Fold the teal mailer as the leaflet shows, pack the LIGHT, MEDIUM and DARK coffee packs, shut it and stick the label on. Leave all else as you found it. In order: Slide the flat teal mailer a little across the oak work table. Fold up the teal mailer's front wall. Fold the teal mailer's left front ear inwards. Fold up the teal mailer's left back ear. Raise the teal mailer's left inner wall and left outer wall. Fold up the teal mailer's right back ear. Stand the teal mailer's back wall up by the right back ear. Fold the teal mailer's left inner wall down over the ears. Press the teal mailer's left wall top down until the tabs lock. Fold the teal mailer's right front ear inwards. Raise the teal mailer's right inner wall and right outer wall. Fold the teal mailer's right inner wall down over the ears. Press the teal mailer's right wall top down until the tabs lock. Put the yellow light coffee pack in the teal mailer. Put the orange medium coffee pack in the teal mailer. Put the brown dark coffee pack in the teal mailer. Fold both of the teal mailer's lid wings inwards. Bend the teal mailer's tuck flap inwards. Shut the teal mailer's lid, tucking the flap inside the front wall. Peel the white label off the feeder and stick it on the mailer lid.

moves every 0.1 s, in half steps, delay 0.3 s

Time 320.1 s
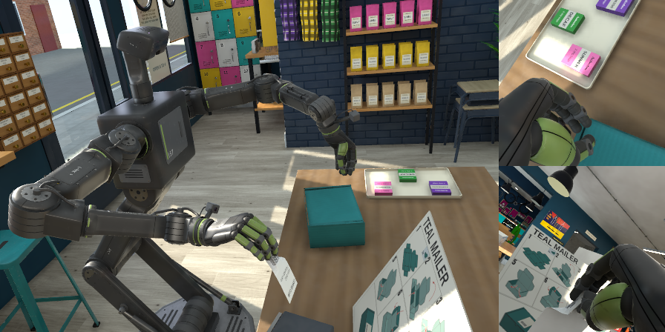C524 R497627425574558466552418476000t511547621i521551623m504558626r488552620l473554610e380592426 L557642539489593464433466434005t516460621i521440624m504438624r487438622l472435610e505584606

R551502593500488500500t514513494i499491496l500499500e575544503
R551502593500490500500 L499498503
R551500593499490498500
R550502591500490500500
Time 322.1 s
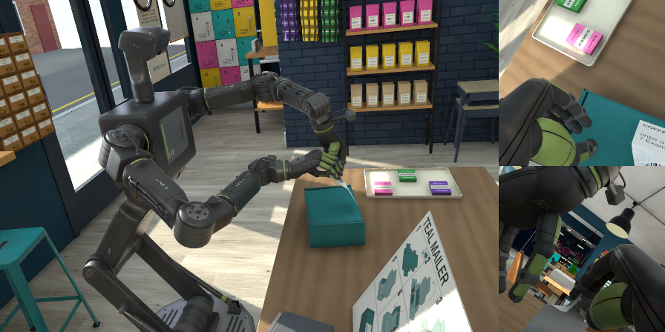C524 R547631514582558494557418496000t513547621i521551624m504557625r488550620l473553610e450626454 L549639534484592465438462431014t515468624i521439625m504438626r487438622l472435610e505582601

R479532508500500507500
R478536507500500507500
R478536507501500509500
R478534507501500509500i498488495r499504502l500499500e494508501
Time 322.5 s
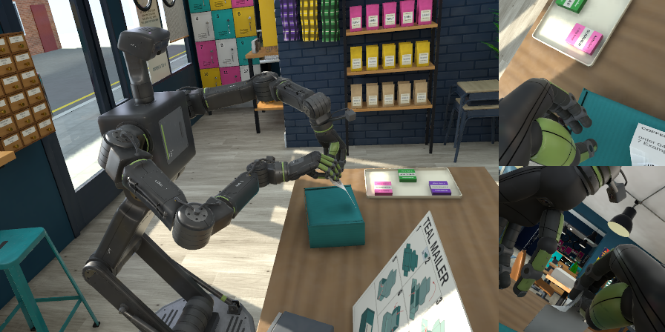C524 R546633515580559494559419496000t513547621i522551624m504557625r488550620l473553610e449627454 L549639534484592465438463431014t515468624i521439625m504438626r487438622l472435610e504582601

R480528506501500509500e496504500
R482524504501500509500t512514493i498488494e496504500
R483522503501500509500t512515493e494504499 L498504482
R482518502500500507500e496502498 L502514447
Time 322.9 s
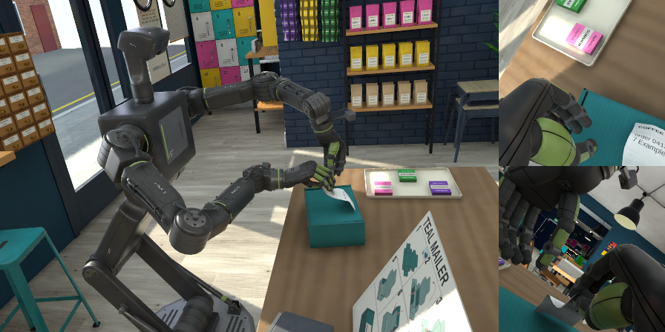C524 R541641516577564495564423496000t515547621i522552625m504556625r488550620l473553610e447630454 L549639534484592465438463431014t515468624i521439625m504438626r487438622l472435610e504582601

R482520502500500507500t512516492i499486494r500502501 L502524423
R482520502501500509500 L501526419
R487514501t513517492i498485493 L501524426
R491506501500500504500t513518491i497485492m500487493 L499524434
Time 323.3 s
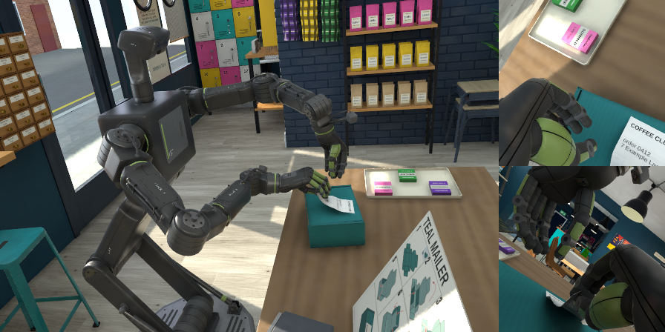C524 R537647517572569495569428496000t515547621i521553625m504556625r488550620l473552610e446631453 L550642527483592465438462431014t515468624i521439625m504438626r487438622l472435610e503584590

L497520454
R499496503500500500500t513519490i501484493
Rt506521489i503485494m502491495r500498499
Rt504523487i503484493r501497499
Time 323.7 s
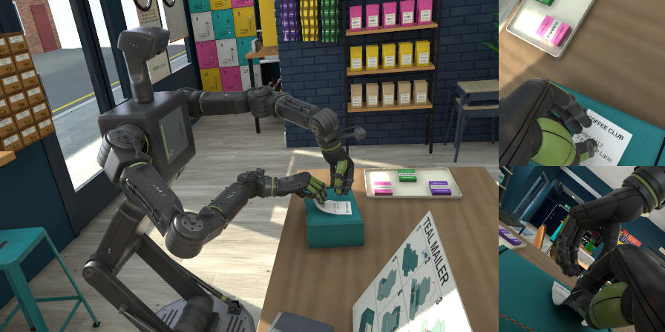C524 R535651516569572495572431495000t518546622i517555625m503554624r488551621l473552610e445631453 L550648511483592465439462431014t515468624i521439625m504438626r487438622l472435610e496590571

Ri502483493
Rt502523488i501482491
hold
R497498499
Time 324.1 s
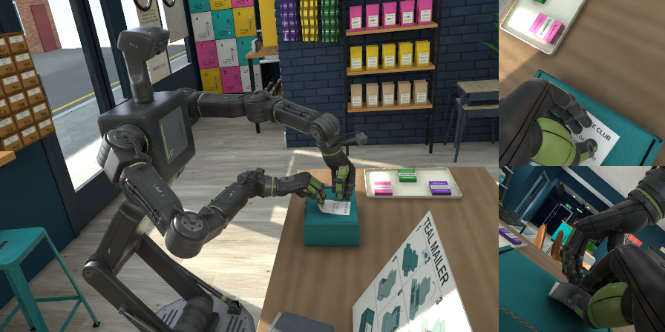C524 R535650517569572495572431495000t522546622i519554625m504552623r488550620l473552610e445631453 L551648510484592465439462431014t515468624i521439625m504438626r487438622l472435610e496590571

R498498501t499522489i498480490
hold
Rt497522489i497479490
hold
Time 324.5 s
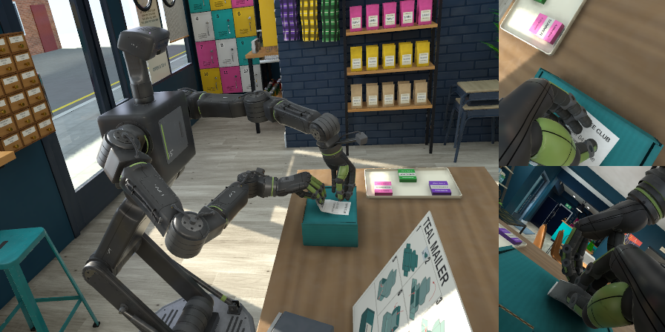C524 R535650516569572495572431495000t524546622i523555625m504552623r489549620l473552610e445631453 L551648510484592465439463431014t515468624i521439625m504438626r487438622l472435610e496590571

Rt496522488m501493496
R498498501500498500500
R497498499500494500500
R496498498500492500500
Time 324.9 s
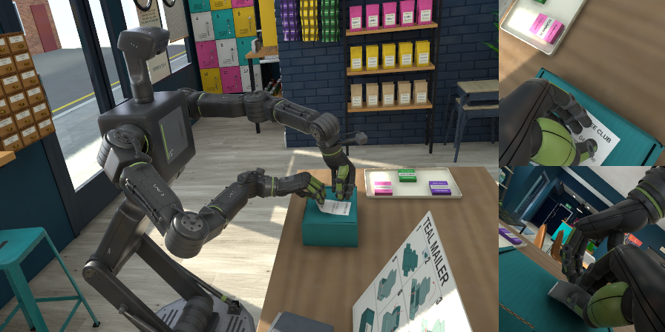C524 R535651516569572495572431495000t523546622i521554625m504552623r489549620l473552610e445631453 L551648510484592465438463431014t515468624i521439625m504438626r487438622l472435610e496590571

R496498498500490500500t495522489m500494497
R497496499502490499500
R497496499502492499500
R498498501500494500500t494522488
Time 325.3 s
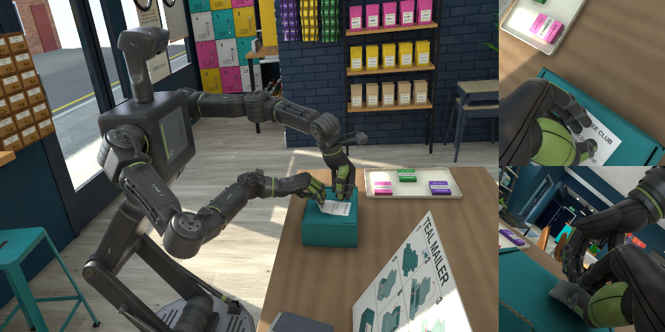C524 R535651516569572498572431499000t522546622i520555625m505551622r489549620l473552610e443630451 L551648510484592465439463431014t515468624i521439625m504438626r487438622l472435610e496590571

hold
hold
Rt493522488i499478489m500496498
hold
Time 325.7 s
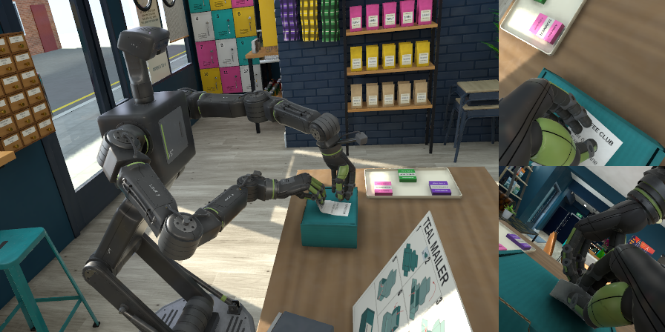C524 R535650516569572502572431502000t522546622i520555625m504551622r489549620l473552610e442629449 L551648510484592465439463431014t515468624i521439625m504438626r487438622l472435610e496590571

Rt492522488
hold
R500498504
Rt490522488m500496499
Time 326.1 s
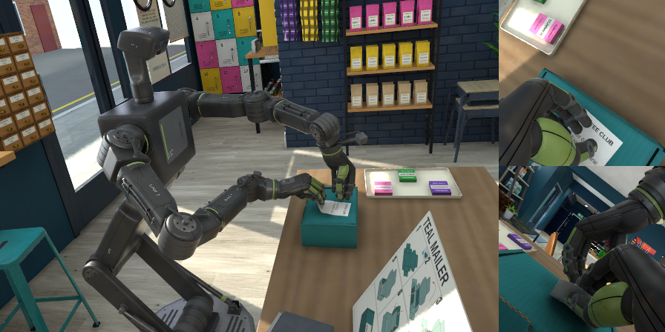C524 R535651516569572502572431503000t522546622i521555625m504551622r489549620l473552610e442629449 L551648510484592465439463431014t515468624i521439625m504438626r487438622l472435610e496590571

hold
hold
L492508495500514500500
Rt489522487m501497498 L488518489500528500500
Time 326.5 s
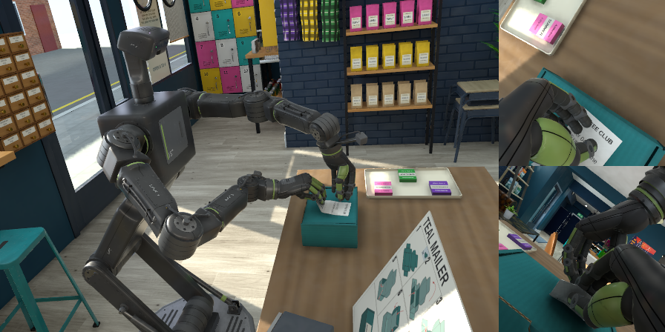C524 R535651516569572502572431502000t522546622i521555625m504551623r489549620l473552610e442629449 L551648510484592465439463431014t515468624i521439625m504438626r487438622l472435610e496590571

L489522490500526500500
L493520497500516500500
Rt488522487m500498499 L496520500500508500500
Rt495517492i498483492 L497518502
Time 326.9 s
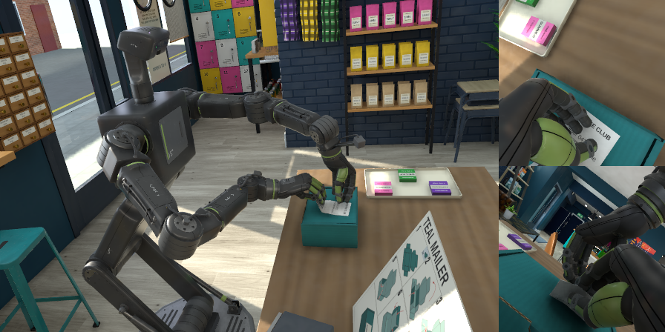C524 R535651516569572502572431502000t521546622i521555625m504551623r489549620l473552610e442629449 L549650508480592467432463437014t515468624i521439625m504438626r487438622l472435610e496591571

Rt496506498i499494498m500499500 L498512504m500499500
Rt501499500i501501500m500501500r500501500l500501500
Rt501496500i502503500m500503500r500504500l500504500 Li500498501m500496501
Ri501503500 Lm500495502r500497501
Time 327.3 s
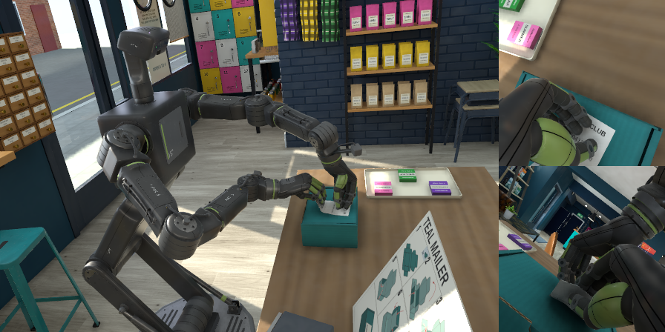C524 R535651516569572502572431502000t520546622i520555625m504551623r489549620l473552610e442629449 L549654508478592469427463443013t515468624i521439625m504441625r487439621l472435610e496594571

Ri501502500 Li500497501r500496501
Rt498495501i501504500m500504500r500506501l500506500 Lm500494502
Rt495492502m500505501r500508501l499508500 Li500496502r500496501
Rt493489502m500505501r499508501l500506500 Li500496502m499493503
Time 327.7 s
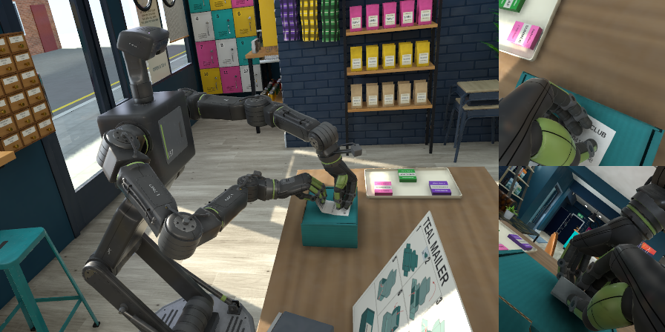C524 R535651516569572502572431503000t522543622i520557625m504554623r489552620l473555609e442629449 L549654508478592469427463443012t515468624i521441625m504441624r488440621l472435610e496594571

Rt491489502m500504502l500504500 Li500495502r500496502
R499498498t490488501i500503500m500505501r499505501l500504500 Lm499493503
Rt490490501 Li500494501
Rt491491500 Lm500493503r499498501
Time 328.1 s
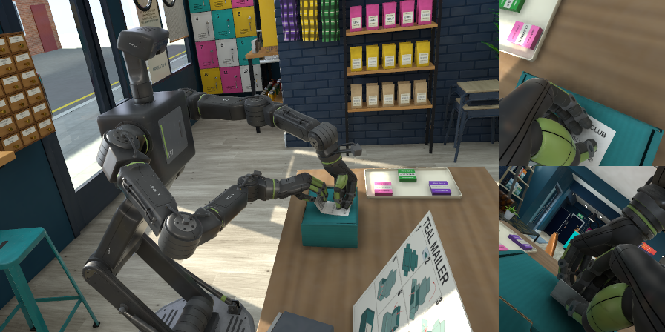C524 R535651516569572503572431503008t521537623i521561625m504559624r488559621l473562610e442629449 L549654508478592468427463443012t515468624i521441625m504440624r488438621l472435610e496594571

Rt491494500r500501500 Li501494501
R498500497t491494499i500501500m500502500r500502500l500501500 Li501494501m500492503
R490500499t492496499 Li501494501
R482500502t492496499i500502500m500503500r500502500l500502500
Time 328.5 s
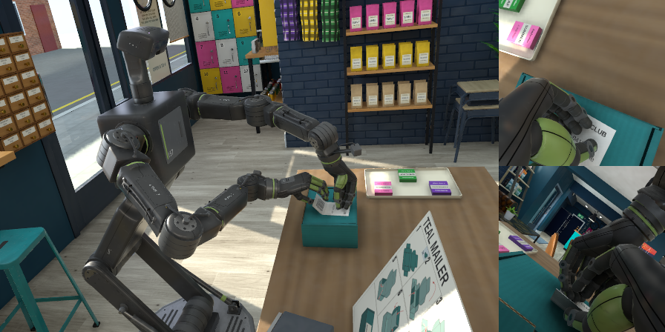C524 R535650517569572503572431503021t517527625i521564625m504563625r487564622l473566610e442629449 L549654508478592468427463443013t515468624i521440625m504440625r488437622l472435610e495594571

R475498506t495498499 Li500493502
R473496510t498498500i500503500m500502500r500502500l500503500e495500496 Lm500491504
R472496513e495498496 Lm500490504
R474496511t504500500i500503500m500502500r500503500l500503500e494502499 Lr500497500
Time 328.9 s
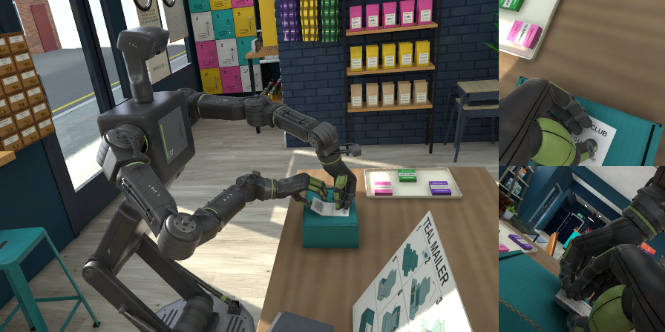C524 R533651516569572502572431502027t511523624i521565625m504565625r487566622l473567610e442630449 L549654507478592469427463443013t515468624i521440625m504440624r487438622l472435610e495594570

R478500509t506502500e494504499
R482502509t506503500
R488500507 Lm500490503r501500500
hold
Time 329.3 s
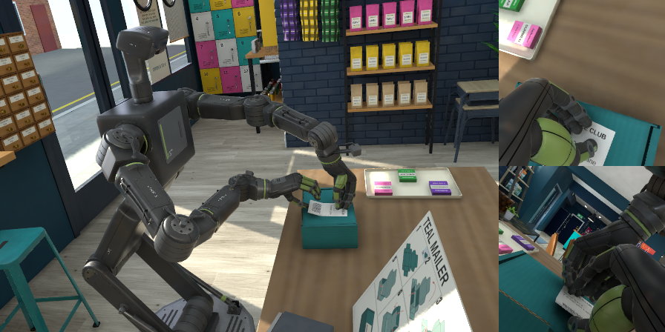C524 R528650518569572502572431502031t509522624i521568625m504567625r487568622l473570610e440630448 L549654507478592469427463443014t515468624i521439625m504439625r487437622l472435610e495594570

Li501493501
Lr500501500
Lm499490504
Lr499501500
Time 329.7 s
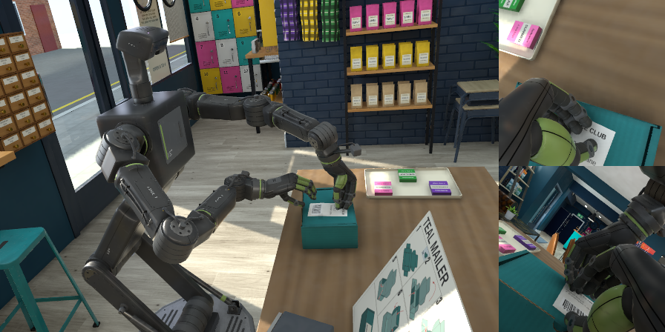C524 R525651519569572502572431503030t515524624i521569625m504569625r487570622l473571610e439631448 L549654507478592469427463443014t515468624i521439625m504439625r488436622l472435610e495594570

R501492497500506504500t500502500i500499500r500499500 L498498504i500493502m499489504
R502482492501514516500t500507499i499497500m500498500 L498476504r500501500
R501474490503518527500t500502500i500499500m500499500l500499500 L498458523498496501500
R500470488502520529500t500505499i500497499m500498499 L491448553497490499500i500503500m500499500
R503476489500516531500t500497501i500501500m499500500 L483448579499486498500i500506499m501507498
R510486494503510531500i500501500m500501500e533464508 L478450585500486500500m501509497
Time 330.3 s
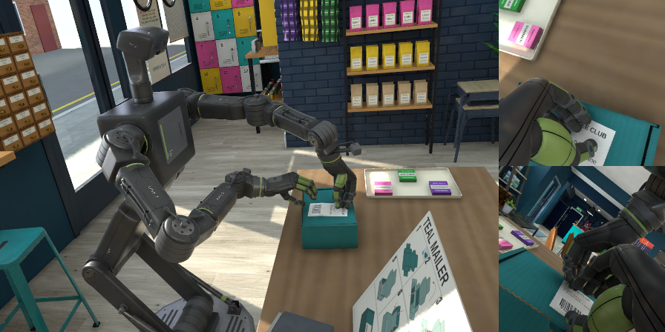C524 R525650518565576500576435499027t515526624i521568625m504568625r487569622l473571610e441630449 L549653507478592469427463443021t515468624i521433627m504432628r487438622l472435610e496593571

R520496494507506533500t500497501i500501501m500500501r500499500l500499500e529470508 L469456583500488500500i500504499
R526504493510502534500e525474510 L461464581
R528508496510498534500i500499500 L456468580
R527506497510498534500 L448470580499500503500
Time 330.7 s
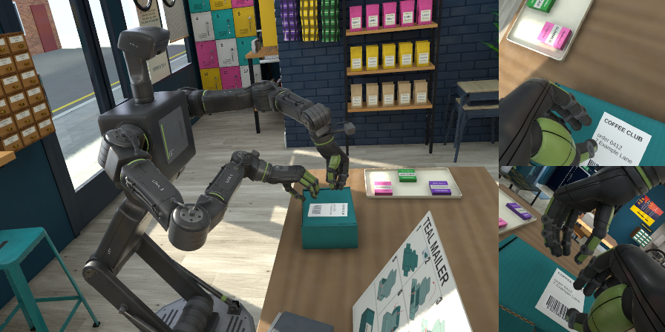C524 R526646515546589495588453489025t515527624i521567625m504567625r487569622l473570610e448624451 L546642521481592466432463437017t515468624i521437626m504435627r488438622l472435610e503586590

R527506497511500533500t500501500i500499500r500499500l500499500 L457478563
R528506499510500531500 L475488532
R522510498508498524500
R508516497503498512500
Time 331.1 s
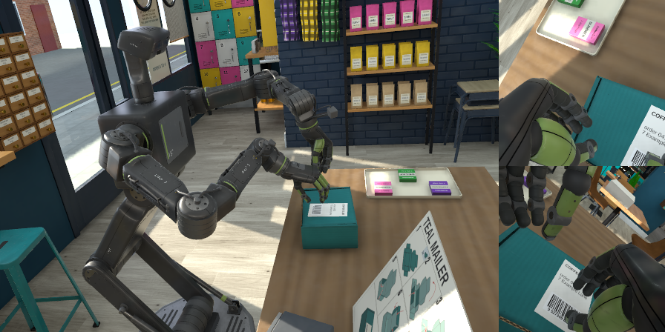C524 R532648514519598502597482486026t515526625i521567625m504567626r487568622l473570610e455618455 L536635540482592465434463435015t515468624i521439626m504438626r488438622l472435610e505581615

R499518498
R496518500
R496518500
R498520501
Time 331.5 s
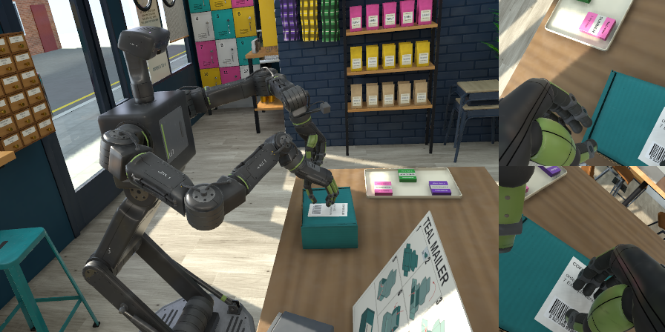C524 R535651514504600506599497486025t515527625i521566626m504567626r487567622l473569610e458617458 L534634542482592465434462435015t515468624i521439626m504438626r488438622l472435610e505581615

R500516500
hold
R496510500
hold
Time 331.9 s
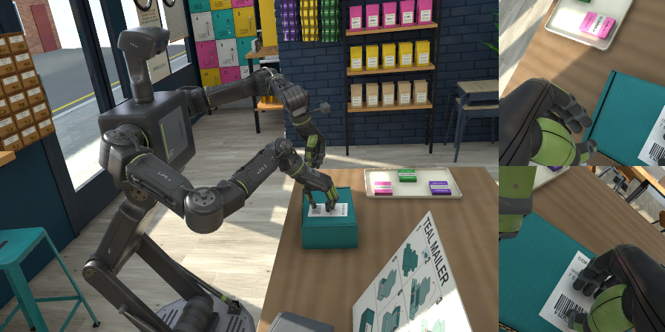C524 R535655514505600506599496486024t515527625i521566626m504566625r487567622l473569610e457619458 L534634542482592465434462435015t515468624i521439626m504438626r488438622l472435610e505581615

hold
hold
Rm500502501
L502500499
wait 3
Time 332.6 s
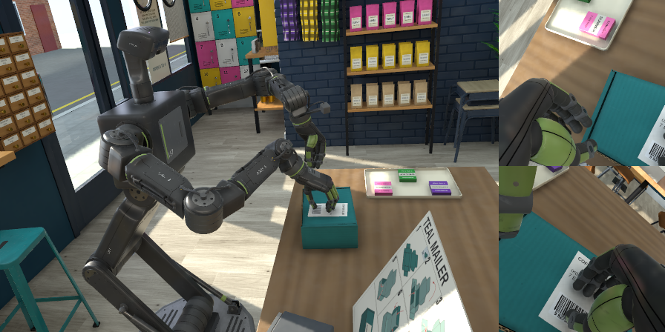C524 R535655514505600506599496486024t515527624i521566626m504566625r487567622l473569610e457619458 L534634542482592466434462435015t515468624i521439626m504438626r488438622l472435610e505581615

R497496499m500503502 L492498510t500503500i500497500m500498500r500497500l500498500
R496482500t499498500i500502500m500505502r500502500l500502500 L487498520t500505500i500495500m500495500r500494500l500495500
R491470494t500498500e501482490 L483498525r500495500
R484466489t500496500i500504500m500504500r500504500l500504500 L480496524t500505500i500495500m500495500r500496500l500495500
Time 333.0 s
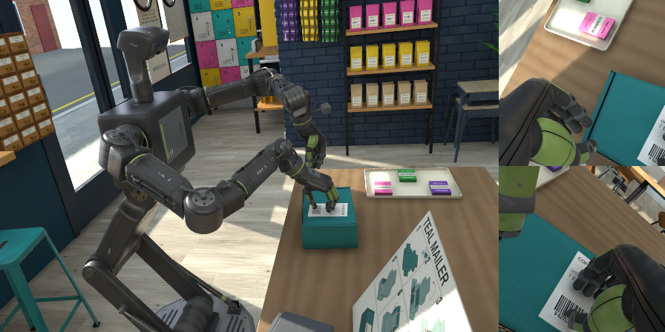C524 R535655514505600506599496486024t515527624i521566626m504566625r487567622l473569610e457619458 L534634541482592466434462435015t515468624i521439626m504438626r488438622l472435610e505581615

R475472483m500501499 L482496523t500504500i500496500m500496500r500497500l500496500
R471476476t500495500i500505500m500503499r500505500l500505500 L483496522t500505500i500496500m500496500r500496500l500496500
R470478474t500496500 L483498522t500505500i500496500m500496500r500495500l500496500
R470478474t500495500i500504500m500504500r500505500l500505500 L484498524t500505500i500496500m500496500r500495500l500496500
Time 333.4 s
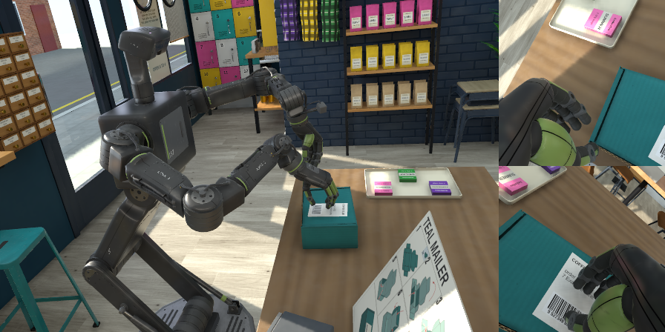C524 R534651513504600506599497486030t515525625i521569626m504571627r487569622l473571610e457616456 L531635546482592465434462435025t515473624i521433626m504433626r488433622l472430610e504581620

R470478474t500496500i500504500m500504500r500504500l500504500 L484500524t500504500i500495500m500496500r500496500l500496500
R471476476t500495500i500504500m500504500r500504500l500504500 L484498524t500504500i500495500m500496500r500496500l500496500
R471476476t500495500i500505500m500504500r500504500l500504500 L482498523t500504500i500496500m500496500r500496500l500496500
R470478474t500495500i500504500m500504500r500504500l500504500 L482498523t500505500i500496500m500496500r500496500l500496500
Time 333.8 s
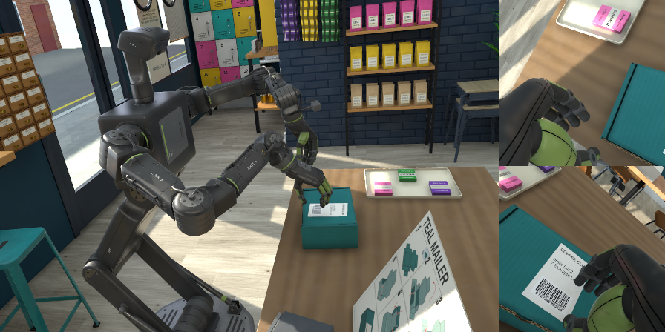C524 R528646507505600506599496486038t515520624i521573626m504574626r487574622l473576610e452615450 L528634551482592466434463435035t515478624i521428626m504428626r488427622l472425610e503581625

R470478474t500495500i500505500m500505500r500505500l500505500 L483498522t500505500i500496500m500495500r500495500l500495500
R471478476t500496500i500504500m500505500r500505500l500504500 L484498524t500505500i500496500r500496500e494496520
R471478476t500495500i500505500m500505500r500505500l500504500 L484498524t500505500i500495500m500495500r500495500l500495500e492492521
R470478474t500495500i500505500m500504500r500505500l500504500 L484498524t500505500i500495500m500496500r500496500l500496500
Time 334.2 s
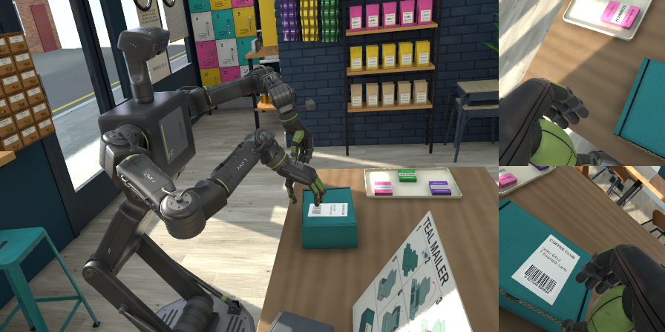C524 R522641502505600506599496486049t515515624i521579626m504579626r487579622l473581610e447613445 L525634556482592465434463435045t515483624i521423626m504423626r488423622l472421610e502581631

R470480474t500495500i500505500m500505500r500505500l500504499 L483500525t500505500i500495500m500495500r500495500l500496500
R471478476t500495500i500505500m500505500r500505500l500503499 L483496522t500503500r500497500
R471478476t501495500i500505500m500505500r500505500l500504499 L490498514
R472478478l500503499
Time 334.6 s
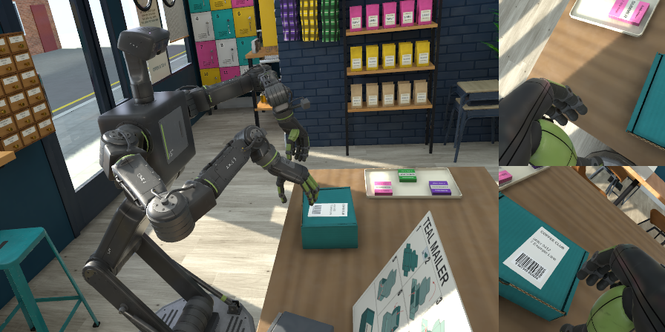C524 R516637496505600506599496486060t515509625i521584626m504584626r487585622l473587610e441610439 L522635561482592466434463435057t515489624i521417626m504417626r488417622l472414610e500580636

R482486486
Rt500499500l500501500e495490496
R498498501
hold
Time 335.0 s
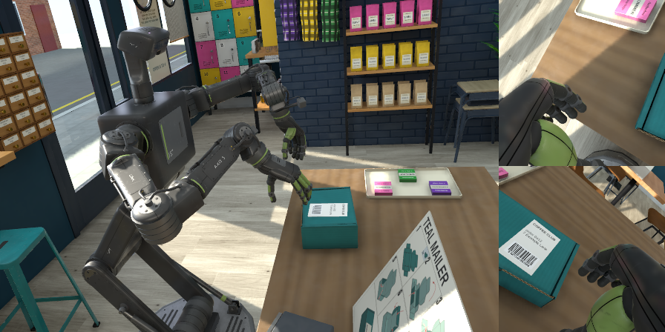C524 R510633491505600506599496486072t515504625i521590626m504590626r487591622l473592608e435608435 L520634564482592465434463435063t515492624i521414626m504414626r488414622l472412610e499581639

hold
hold
hold
hold
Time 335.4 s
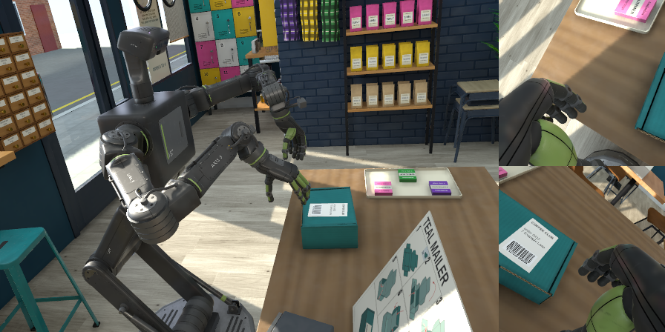C524 R509632490504600506599496486073t515503625i521591626m504590626r487591622l473592608e434607434 L520635564482592466434463435063t515492624i521414626m504414626r488414622l472412610e499581639

hold
hold
hold
hold
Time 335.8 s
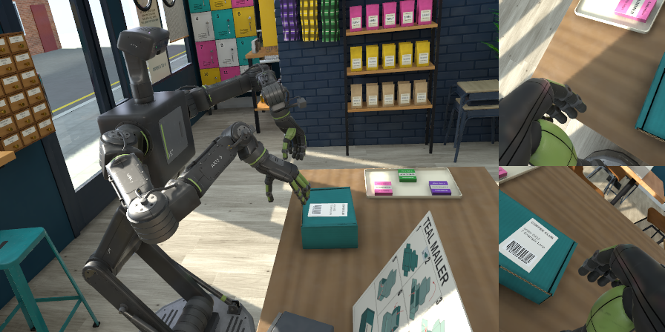C524 R509632490504600506599496486073t515503625i521591626m504590626r487591622l473592608e434607434 L520635564482592466434463435063t515492624i521414626m504414626r488414622l472412610e499581639

hold
hold
hold
hold
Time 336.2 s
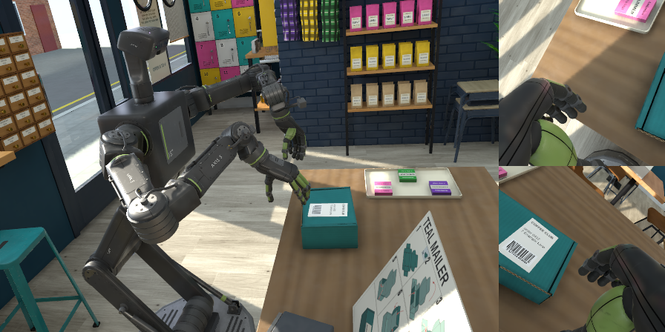C524 R509632490504600506599496486073t515503625i521591626m504590626r487591622l473592608e434607434 L520635564482592466434463435063t515492624i521414626m504414626r488414622l472412610e499581639

done
